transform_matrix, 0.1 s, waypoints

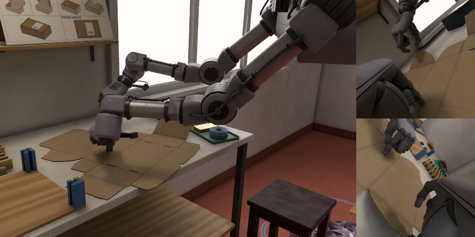R 688 -220 64, 30 0 -95, 40 91 13, 29, tips 15 16 109, 24 77 110, 5 44 74, -11 40 66, -27 37 59. L 632 -3 13, 16 -36 -92, -38 84 -39, 0, tips 21 -44 81, 21 -50 125, 5 -43 75, -11 -40 66, -27 -38 59. Base. Camera 303 1026 472, 8 -95 -31, -100 -9 3
right matrix: -0.865 0.402 0.301 0.688 0.421 0.907 -0.001 -0.220 -0.273 0.126 -0.954 0.064; gripper: 0.029; thumb: 0.015 0.016 0.109; index: 0.024 0.077 0.110; middle: 0.005 0.044 0.074; ring: -0.011 0.040 0.066; little: -0.027 0.037 0.059
left matrix: -0.912 -0.376 0.164 0.632 -0.410 0.839 -0.357 -0.003 -0.003 -0.393 -0.920 0.013; gripper: 0.000; thumb: 0.021 -0.044 0.081; index: 0.021 -0.050 0.125; middle: 0.005 -0.043 0.075; ring: -0.011 -0.040 0.066; little: -0.027 -0.038 0.059
base: 0.000 0.000 0.000

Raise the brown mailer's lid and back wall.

right matrix: -0.865 0.402 0.299 0.684 0.421 0.907 -0.002 -0.221 -0.272 0.125 -0.954 0.062; middle: 0.005 0.044 0.075; ring: -0.011 0.040 0.065; little: -0.027 0.037 0.060
left matrix: -0.912 -0.382 0.150 0.625 -0.410 0.846 -0.341 -0.003 0.003 -0.372 -0.928 -0.004; thumb: 0.022 -0.044 0.081; index: 0.021 -0.052 0.126; little: -0.027 -0.038 0.060
base: 0.000 0.000 0.001
